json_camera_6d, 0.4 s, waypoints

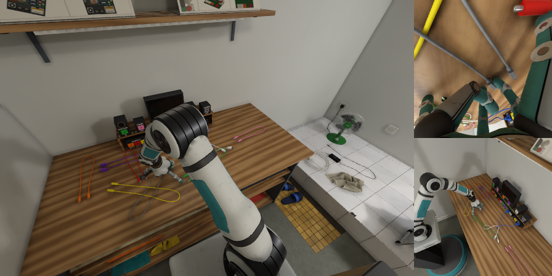R -235 193 927, 8 46 88, 24 -87 43, 42, tips 0 28 100, 112 -36 129, 19 22 148, -17 24 147, -111 -36 130. Base. Camera 783, 0 -73 -68
{"arm": {"position": [-0.235, 0.193, 0.927], "rotation": [-0.968, -0.174, 0.182, 0.237, -0.870, 0.432], "gripper": 0.042, "thumb": [0.000, 0.028, 0.100], "index": [0.112, -0.036, 0.129], "middle": [0.019, 0.022, 0.148], "ring": [-0.017, 0.024, 0.147], "little": [-0.111, -0.036, 0.130]}, "base": [0.000, 0.000, 0.000]}

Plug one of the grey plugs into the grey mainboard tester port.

{"arm": {"position": [-0.235, 0.194, 0.926], "rotation": [-0.968, -0.172, 0.182, 0.236, -0.870, 0.434], "gripper": 0.043, "thumb": [0.000, 0.028, 0.100], "index": [0.111, -0.036, 0.130], "middle": [0.018, 0.024, 0.147], "ring": [-0.018, 0.025, 0.147], "little": [-0.111, -0.036, 0.129]}, "base": [0.000, 0.000, 0.000]}
